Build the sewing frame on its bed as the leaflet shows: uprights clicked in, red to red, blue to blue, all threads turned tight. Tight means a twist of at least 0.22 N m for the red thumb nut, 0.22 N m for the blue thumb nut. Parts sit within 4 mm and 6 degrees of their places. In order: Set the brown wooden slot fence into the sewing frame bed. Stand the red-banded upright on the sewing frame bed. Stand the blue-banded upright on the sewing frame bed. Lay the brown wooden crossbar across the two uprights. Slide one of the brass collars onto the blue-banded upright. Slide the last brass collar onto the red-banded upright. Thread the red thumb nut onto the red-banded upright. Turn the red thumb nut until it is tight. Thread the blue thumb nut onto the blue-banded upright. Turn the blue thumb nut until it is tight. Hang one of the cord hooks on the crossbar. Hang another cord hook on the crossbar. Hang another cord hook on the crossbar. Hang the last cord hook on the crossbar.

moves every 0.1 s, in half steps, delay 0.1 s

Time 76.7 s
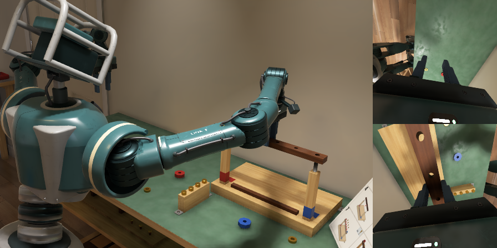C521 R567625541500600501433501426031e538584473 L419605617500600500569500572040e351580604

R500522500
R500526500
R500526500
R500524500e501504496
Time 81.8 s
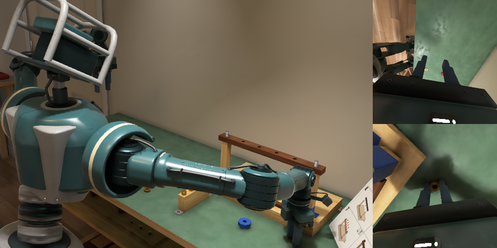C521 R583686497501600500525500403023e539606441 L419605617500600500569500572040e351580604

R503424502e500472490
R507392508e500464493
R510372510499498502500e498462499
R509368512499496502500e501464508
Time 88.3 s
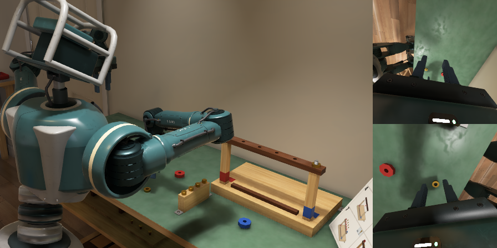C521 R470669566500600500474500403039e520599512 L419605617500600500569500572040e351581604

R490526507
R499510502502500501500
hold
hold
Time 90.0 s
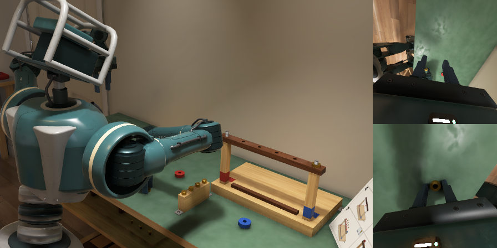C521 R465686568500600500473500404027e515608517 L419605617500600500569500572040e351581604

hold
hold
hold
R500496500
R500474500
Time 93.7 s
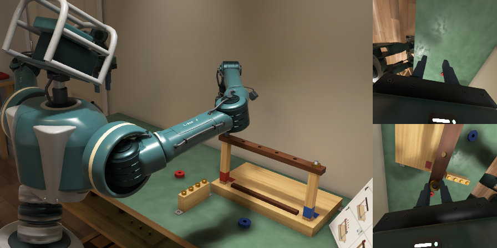C521 R536627569501600500479500402023e529582495 L419605617500600500569500572040e351580604

R500518500
R500510500
hold
hold
R500504500500500500529
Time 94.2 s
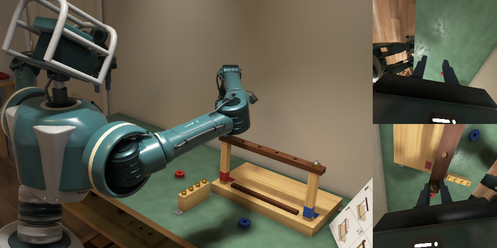C521 R536629569501600500480500402023e530584495 L419605617500600500569500572040e351580604

hold
hold
hold
hold
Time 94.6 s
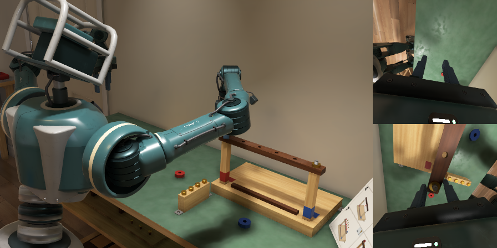C521 R536630569501600500480500402045e530584495 L419605617500600500569500572040e351580604

hold
R499486502
R494464505500496500500
R467462520500480500500
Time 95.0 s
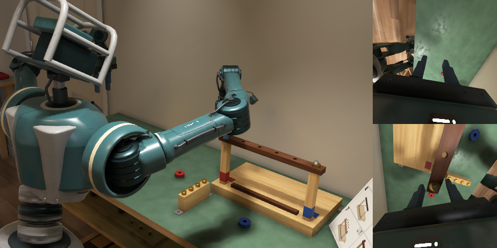C521 R536629569501600500479500402052e530584495 L419605617500600500569500572040e351580604

R429486544500458500500
R410526557499446502500
R415568554499446502500
R428594546500450500500
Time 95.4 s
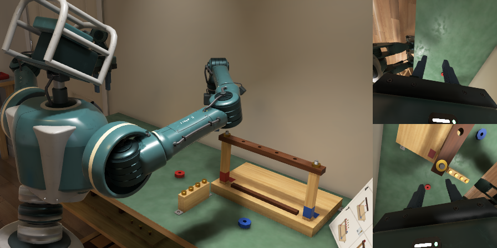C521 R524627577501600500505500400052e524583503 L418605617500600500569500572040e351580604

R433604542500454500500
R433606542502456501500
R432608544502456501500
R434604541502456501500
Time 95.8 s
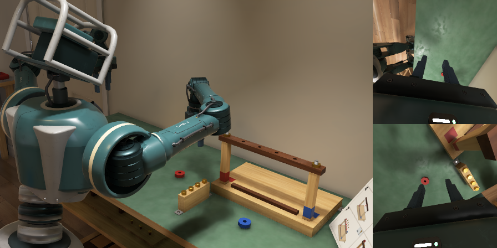C521 R509648587501600500539500408052e519593512 L419605617500600500569500572040e351580604

R438600539499458502500
R452586531500468500500
R471568518502482501500
R490542507502492501500
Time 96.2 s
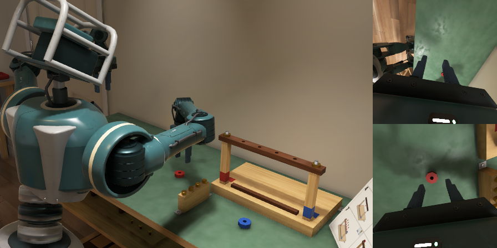C521 R496669595500600499564499423052e508605522 L419605617500600500569500572040e351580604

hold
hold
hold
R500500500
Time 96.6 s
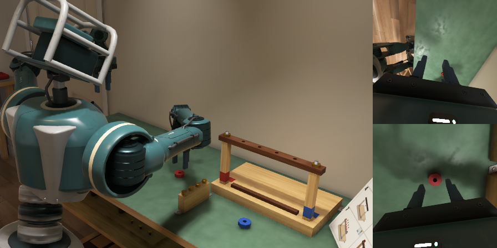C521 R495674596500600500567500426052e507608522 L419605617500600500569500572040e351580604

R500502500
R500518500
R498532499501500498500
R498538499
R500534500
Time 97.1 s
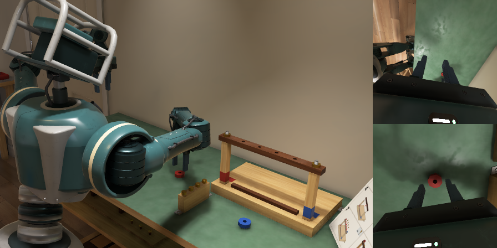C521 R495678595500600500567500426052e506610522 L419605617500600500569500572040e351580604

R500530500
R500524500
R500514500
hold
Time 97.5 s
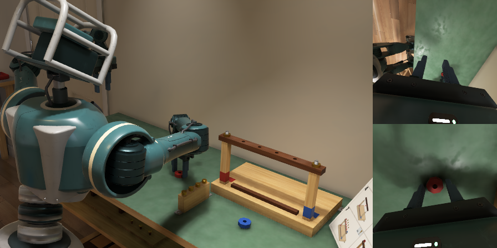C521 R495684595500600500567500426052e505613523 L419605617500600500569500572040e351580604

hold
hold
R500500500500500500460
R500500500500500500460
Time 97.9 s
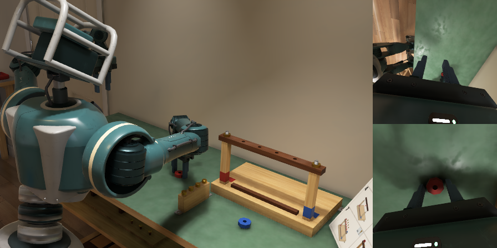C521 R495684595500600500567500426051e505613523 L419605617500600500569500572040e351580604

R500500500500500500460
R500500500500500500461
hold
hold
R500486500
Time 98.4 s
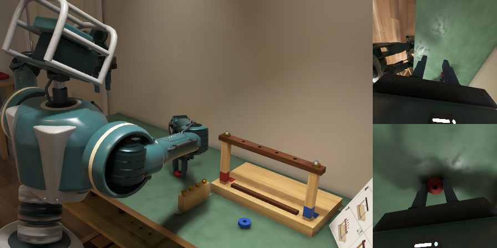C521 R495684595500600500567500426038e505613523 L419605617500600500569500572040e351580604

R501462498
R513432492500498500500
R530408480500494500500
R543392472499492502500
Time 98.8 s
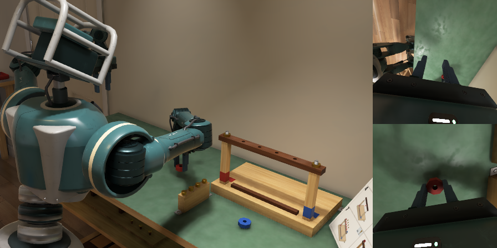C521 R496675594501600501568500426038e508609522 L418605617500600500569500572040e351580604

R551384468499492502500
R552384467498492499500e538434463
R552384464498490499500e532436464
R552384464500490500500e528440463
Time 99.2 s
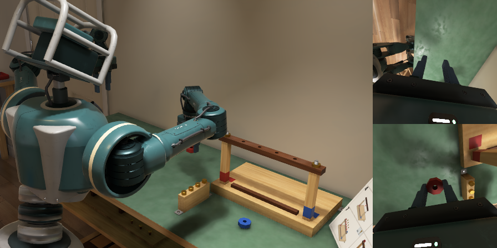C521 R507650588501600501572500431038e517596514 L419605617500600500569500572040e351580604

R554388465499490502500e520446467
R555386466497490500500e510444470
R556388465498492499500
R565406456500490500500
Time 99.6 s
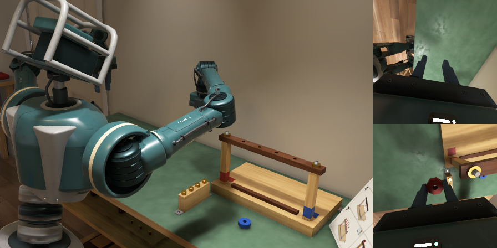C521 R518626580500600500577500436038e522584507 L419605617500600500569500572040e351580604

R578442449500488500500
R576478452499490502500
R555504466499492502500
R528516483
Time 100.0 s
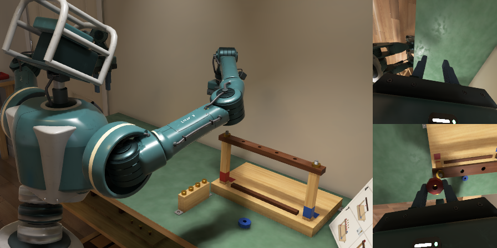C521 R533616570499600500582501442038e526578498 L419605617500600500569500572040e351581604

R511518496
R503512500500500497500
hold
hold
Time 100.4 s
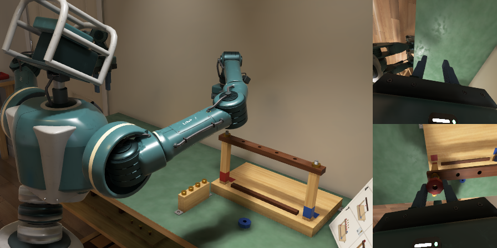C521 R536619569500600500582500443038e528580496 L419605617500600500569500572040e351581604

R500500500
hold
R502508501502500501500
R503518502502500504500
R503522502
R502518501500500500500
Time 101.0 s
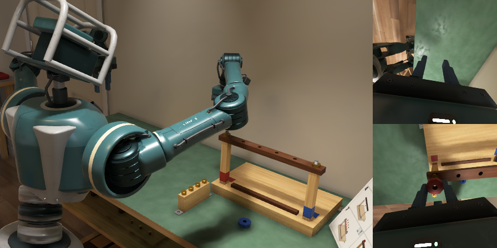C521 R536620569499600501582501443038e529581496 L419605617500600500569500572040e351581604

R500514500500500497500
R500512500
R500510500501500498500
R500510500
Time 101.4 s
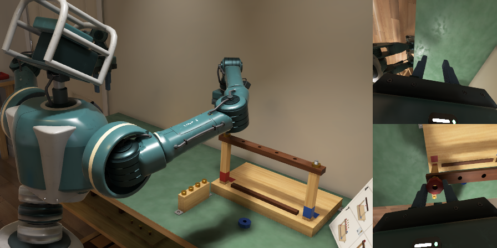C521 R536624569500600501582500443038e529583495 L419605617500600500569500572040e351581604

R500508500500508500500
R500504500500524500500
R500504500502552501500
R500504500502588501500
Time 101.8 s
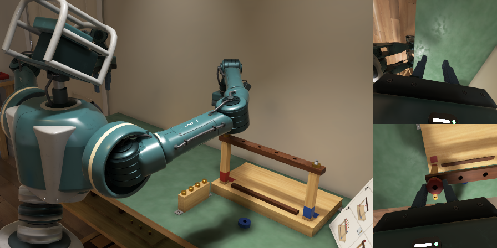C521 R536625569501600501575500434038e530583495 L418605617500600500569500572040e351580604

R500504500502612501500
R500504500502620501500
R500504500502624501500
R500504500502624501500e500490497
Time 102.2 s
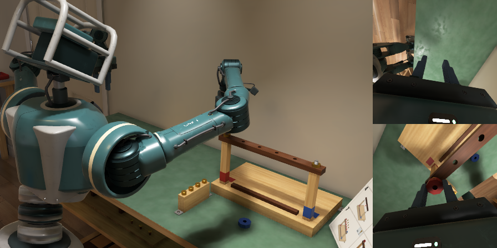C521 R536625569501600501516501401038e529583495 L419605617500600500569500572040e351581604

R500504500502624501500
R500504500502622501500
R499504502502622501500
R499504502502622501500
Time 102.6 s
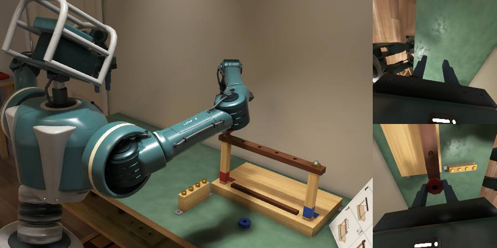C521 R536625569500600501433501426038e529581495 L418605617500600500569500572040e351581604

R499504502500624500500
R499504502501624498500
R500504500501622498500
R500504500500624500500e497486498
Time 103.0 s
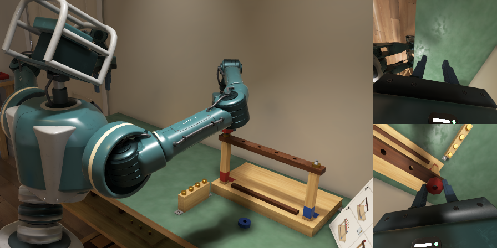C521 R536625569500600500400500504038e529580495 L418605617500600500569500572040e351581604

R499504502500624500500
R499504502500624500500
R499504502500624500500
R499504502500624500500
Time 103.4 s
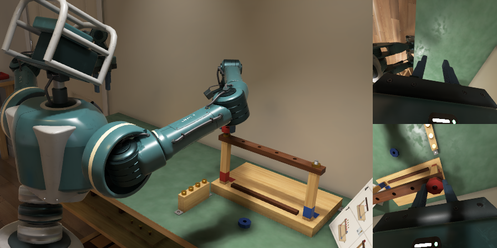C521 R536625569500600501440499580038e528577495 L419605617500600500569500572040e351580604

R502504501500622500500
R502504501500622500500
R500504500500624500500
R500504500500624500500
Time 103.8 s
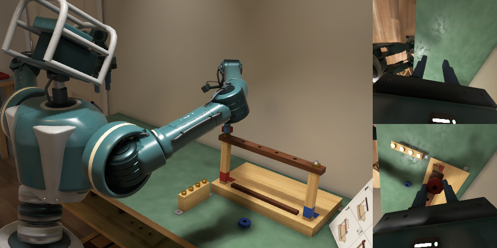C521 R536625569500600501525499597038e527576494 L418605617500600500569500572040e351580604

R502504501500624500500
R502504501500624500500e492484501
R500504500500596500500
R500504500500548500500
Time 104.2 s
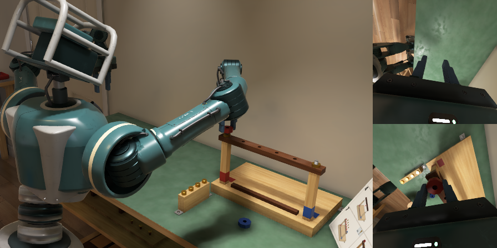C521 R536625569500600501595499533038e526572494 L418605617500600500569500572040e351581604

hold
hold
hold
R500504500500498500511
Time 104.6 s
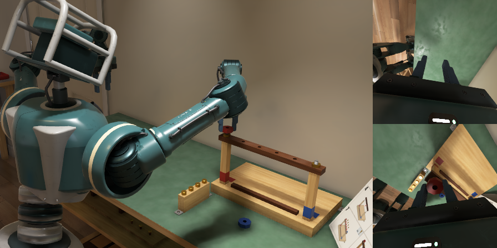C521 R536625569500600501598499521038e526572494 L418605617500600500569500572040e351581604

R500504500500490500500
R500504500500452500500
R500498500500410500500
R500498500500388500500
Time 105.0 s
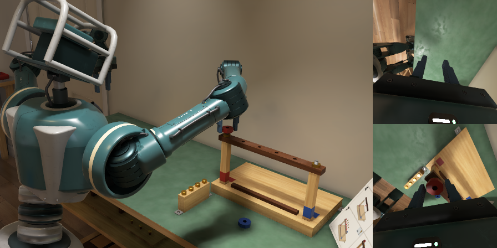C521 R536625569500600501590499543049e526573494 L419605617500600500569500572040e351581604

R500500500500386500500
R500500500500384500500
R500500500500386500500
R500500500500384500500
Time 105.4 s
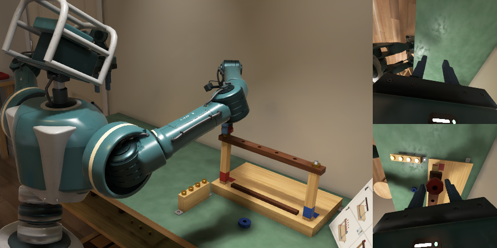C521 R536625569500600501528499596049e527575494 L419605617500600500569500572040e351581604

R500500500501384498500
R500500500501384498500
R500500500500384500500e502502501
R500500500500384500500
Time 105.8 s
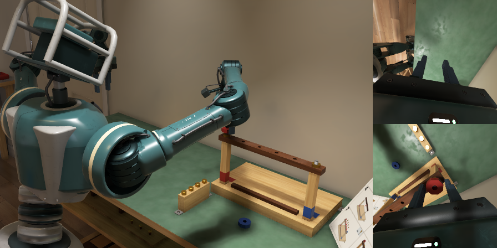C521 R536625569500600501447499585049e528578494 L419605617500600500569500572040e351581604

R499498502500384500500
R500500500500382500500
R500500500500384500500
R500500500501384498500
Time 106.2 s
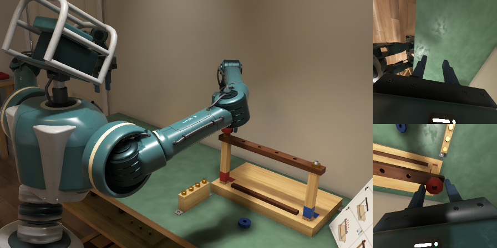C521 R536625569500600501400500506049e529580495 L419605617500600500569500572040e351580604

R500500500501384498500
R500500500500384500500
R503500500498384499500
R500500500500384500500
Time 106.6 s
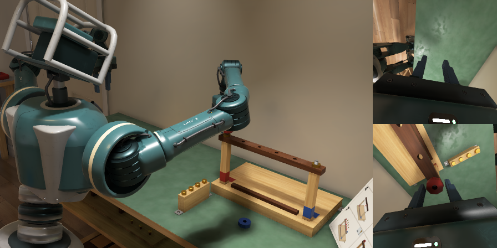C521 R536625569500600501429501429049e529581495 L419605617500600500569500572040e351580604

R500500500500386500500
R500500500500384500500e499498502
R500500500500384500500
R500500500500386500500
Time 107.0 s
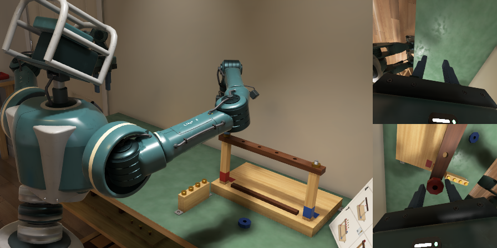C521 R536625569500600501505501400049e529582495 L419605617500600500569500572040e351581604

R500500500500384500500
R500500500500386500500
R500500500498392499500
R500500500501432498500
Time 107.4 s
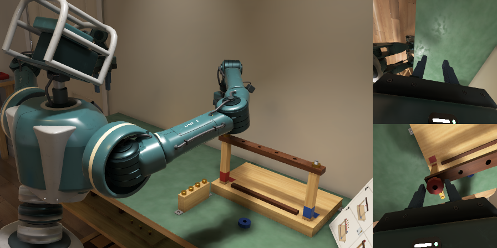C521 R536625569500600501571501430049e530583495 L419605617500600500569500572040e351580604

R500500500500474500500
R500500500500496500500
hold
R500500500500500500460
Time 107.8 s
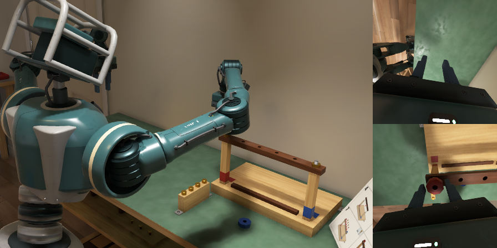C521 R536625569500600501584500446049e530584495 L419605617500600500569500572040e351580604

R500500500500502500460
R500500500500510500460
R500500500500548500461
R500500500500590500500
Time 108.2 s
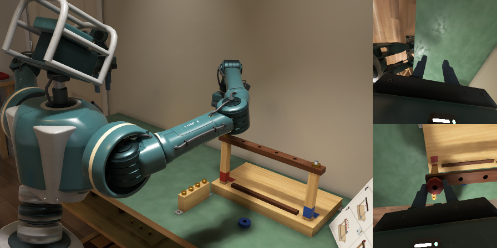C521 R536625569500600501581500441038e530584495 L419605617500600500569500572040e351580604

R500500500500612500500
R500500500500616500500
R500500500500616500500e497488500
R500500500500614500500
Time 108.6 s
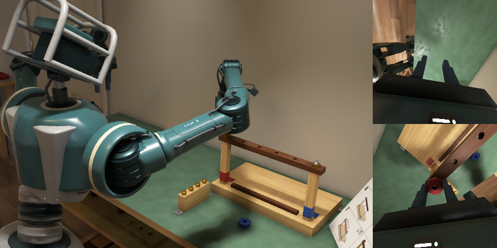C521 R536625569501600501504501400038e529582495 L419605617500600500569500572040e351581604

R500500500500616500500
R500500500502616501500
R499500502502616501500
R499500502500616500500
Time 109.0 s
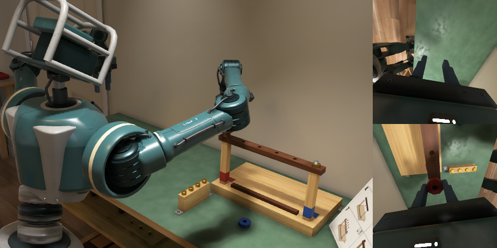C521 R536625569501600501436501423038e529581495 L419605617500600500569500572040e351581604

R499500502502616501500
R500500500502616501500
R499500502502616501500
R499500502502616501500e498488496
